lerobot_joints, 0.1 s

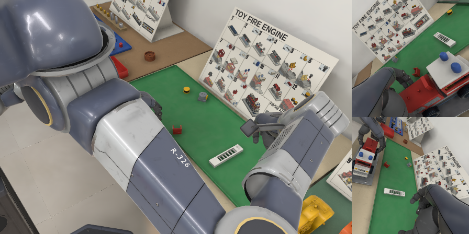R joints 78 79 -99 94 108 -58 -55, 441 -288 192, 0 0 -100, 47 88 0, 41, tips 15 8 125, 15 85 125, 7 44 75, -10 40 66, -22 39 60. L joints -17 -16 -29 116 -34 -75 43, 319 38 85, 1 2 -100, -100 1 -1, 63, tips 15 -8 124, 24 -85 125, 6 -85 125, -10 -41 60, -22 -40 55. Torso joints 693. Base. Camera -5 -564 748, 43 59 -68, 81 -58 1
{"right_j1.pos": 77.9, "right_j2.pos": 78.5, "right_j3.pos": -98.7, "right_j4.pos": 93.7, "right_j5.pos": 107.8, "right_j6.pos": -57.9, "right_j7.pos": -55.1, "right_grip.pos": 43, "right_thumb_x.pos": 14.7, "right_thumb_y.pos": 8.3, "right_thumb_z.pos": 124.6, "right_index_x.pos": 14.9, "right_index_y.pos": 85.1, "right_index_z.pos": 125.2, "right_middle_x.pos": 6.5, "right_middle_y.pos": 43.6, "right_middle_z.pos": 74.5, "right_ring_x.pos": -10.0, "right_ring_y.pos": 40.2, "right_ring_z.pos": 66.0, "right_little_x.pos": -21.6, "right_little_y.pos": 38.9, "right_little_z.pos": 59.8, "left_j1.pos": -16.7, "left_j2.pos": -15.6, "left_j3.pos": -29.1, "left_j4.pos": 115.9, "left_j5.pos": -33.9, "left_j6.pos": -74.6, "left_j7.pos": 43.4, "left_grip.pos": 65, "left_thumb_x.pos": 14.7, "left_thumb_y.pos": -7.7, "left_thumb_z.pos": 124.3, "left_index_x.pos": 23.5, "left_index_y.pos": -85.3, "left_index_z.pos": 125.4, "left_middle_x.pos": 6.2, "left_middle_y.pos": -85.5, "left_middle_z.pos": 125.4, "left_ring_x.pos": -10.1, "left_ring_y.pos": -40.8, "left_ring_z.pos": 60.1, "left_little_x.pos": -21.6, "left_little_y.pos": -39.6, "left_little_z.pos": 54.6, "t1.pos": 693.1, "forward.pos": 0.0, "left.pos": 0.0, "turn_left.pos": 0.0}

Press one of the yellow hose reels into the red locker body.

{"right_j1.pos": 77.9, "right_j2.pos": 78.5, "right_j3.pos": -98.7, "right_j4.pos": 93.7, "right_j5.pos": 107.8, "right_j6.pos": -57.9, "right_j7.pos": -55.1, "right_grip.pos": 43, "right_thumb_x.pos": 14.6, "right_thumb_y.pos": 8.6, "right_thumb_z.pos": 124.6, "right_index_x.pos": 15.0, "right_index_y.pos": 85.0, "right_index_z.pos": 125.2, "right_middle_x.pos": 6.5, "right_middle_y.pos": 43.6, "right_middle_z.pos": 74.6, "right_ring_x.pos": -10.1, "right_ring_y.pos": 40.9, "right_ring_z.pos": 65.4, "right_little_x.pos": -20.8, "right_little_y.pos": 38.6, "right_little_z.pos": 59.4, "left_j1.pos": -16.7, "left_j2.pos": -14.6, "left_j3.pos": -29.7, "left_j4.pos": 117.9, "left_j5.pos": -33.5, "left_j6.pos": -77.5, "left_j7.pos": 42.4, "left_grip.pos": 66, "left_thumb_x.pos": 14.8, "left_thumb_y.pos": -7.5, "left_thumb_z.pos": 124.2, "left_index_x.pos": 23.5, "left_index_y.pos": -85.3, "left_index_z.pos": 125.3, "left_middle_x.pos": 6.2, "left_middle_y.pos": -85.6, "left_middle_z.pos": 125.4, "left_ring_x.pos": -10.2, "left_ring_y.pos": -40.9, "left_ring_z.pos": 61.7, "left_little_x.pos": -21.7, "left_little_y.pos": -39.8, "left_little_z.pos": 57.5, "t1.pos": 693.1, "forward.pos": 0.0, "left.pos": 0.0, "turn_left.pos": 0.0}
